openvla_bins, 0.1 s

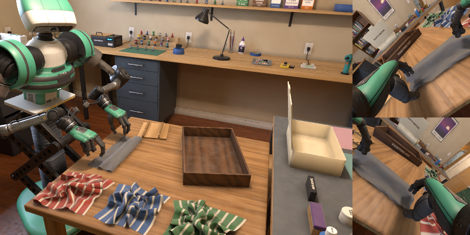R -348 151 1157, 18 91 37, 96 -7 -28, 52, tips 15 14 124, 24 81 126, 6 81 125, -10 40 66, -22 39 59. L -277 70 1340, 15 94 32, -89 -1 46, 52, tips 15 -14 125, 24 -81 125, 6 -81 125, -10 -41 65, -22 -39 59. Base. Camera 1425, 4 -91 -42

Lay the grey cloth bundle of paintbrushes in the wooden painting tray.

130 124 125 128 127 131 193 128 128 128 128 128 128 128 128 128 128 128 128 128 128 128 130 124 126 129 127 130 191 128 128 128 128 128 128 128 128 128 128 128 128 128 128 128 128 128 128
